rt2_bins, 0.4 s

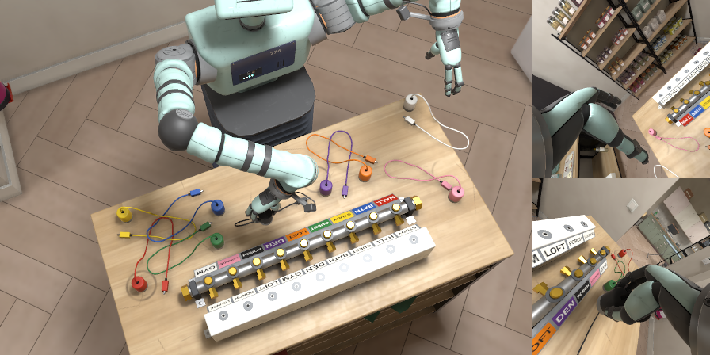R 491 -154 183, 0 0 -100, -6 -100 0, 27, tips 14 18 104, 21 58 105, 4 58 105. L 442 289 490, 0 0 -100, -100 0 0, 81, tips 13 10 103, 18 -89 104, 3 -90 105. Base. Camera 970 -275 1572, -38 11 -92, 37 93 -4

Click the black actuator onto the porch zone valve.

0 174 92 124 127 128 135 215 128 128 128 128 128 128 128 128 128 128 128 128 128 128 128 0 128 128 128 128 128 128 128 128 128 128 128 128
